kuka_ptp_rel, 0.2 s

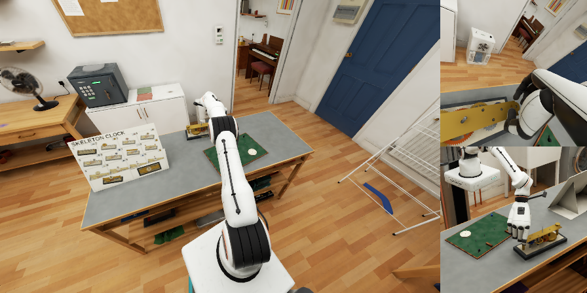R joints 20 61 47 -44 51 38, 841 -353 86, 0 -1 -100, 57 -82 0, 13, tips 25 42 154, 25 92 157, 9 61 105, -14 57 94, -30 56 84. Torso joints 535. Camera 13 114 783, 60 -36 -72, -52 -86 0

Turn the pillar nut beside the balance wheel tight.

PTP_REL {A1 2.27, A2 -2.61, A3 4.83, A4 11.46, A5 -8.57, A6 -15.31}
GRIP(13.6)
